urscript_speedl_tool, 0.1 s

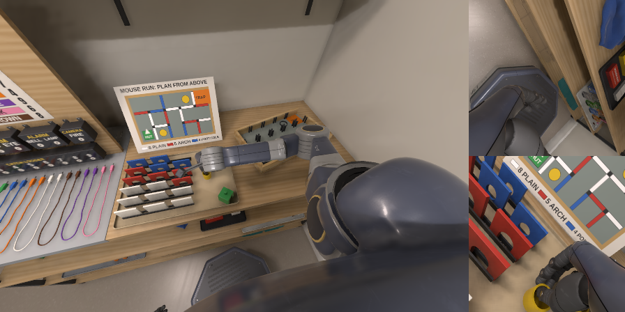R -127 573 363, 0 100 0, -48 0 88, 0, tips 15 39 124, 24 52 126, 6 53 125, -10 40 64, -21 39 58. L -255 781 -120, 87 14 47, 31 -90 -30, 96, tips 15 12 123, 21 -106 124, 4 -106 125, -13 -107 122, -28 -104 102. Base. Head -25 52. Camera 1466, 0 79 61, 100 0 0

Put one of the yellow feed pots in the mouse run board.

speedl(in_tool([-0.003, -0.002, -0.158, 0.00, 0.00, 0.00]), a=5) # right
rq_move(255) # right
set_thumb([0.000, 0.000, 0.000]) # right
set_index([0.000, 0.000, 0.000]) # right
set_middle([0.001, -0.013, -0.002]) # right
set_ring([0.000, 0.000, 0.000]) # right
set_little([0.000, 0.000, 0.000]) # right
speedl(in_tool([0.000, 0.000, 0.000, 0.00, 0.00, 0.00]), a=5) # left
rq_move(0) # left
set_thumb([0.000, 0.000, 0.000]) # left
set_index([0.000, 0.000, 0.000]) # left
set_middle([0.000, 0.000, 0.000]) # left
set_ring([0.000, 0.000, 0.000]) # left
set_little([0.000, 0.000, 0.000]) # left
set_base([0.000, 0.000, 0.00])
set_head([0.00, 0.00])
